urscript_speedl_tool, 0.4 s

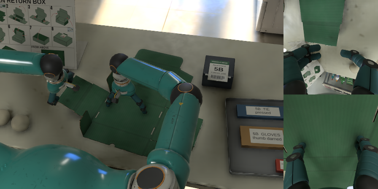R -123 1046 867, 0 100 2, -94 -1 35, 126, tips 0 -76 145, 12 75 146, -12 74 147. L -355 939 859, -13 92 36, -44 27 -86, 45, tips 0 32 130, 12 -31 131, -12 -31 131. Base. Camera 1061, -4 75 66, 100 6 0

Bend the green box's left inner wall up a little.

speedl(in_tool([-0.001, -0.002, -0.135, 0.00, 0.00, 0.00]), a=5) # right
rq_move(43) # right
set_thumb([0.000, -0.002, -0.008]) # right
set_index([0.000, 0.001, -0.011]) # right
set_middle([0.000, -0.016, -0.006]) # right
speedl(in_tool([0.033, -0.051, 0.005, 0.02, 0.13, 0.43]), a=5) # left
rq_move(118) # left
set_thumb([0.000, 0.038, 0.034]) # left
set_index([0.000, -0.037, 0.038]) # left
set_middle([0.000, -0.037, 0.038]) # left
set_base([0.000, 0.000, 0.000])
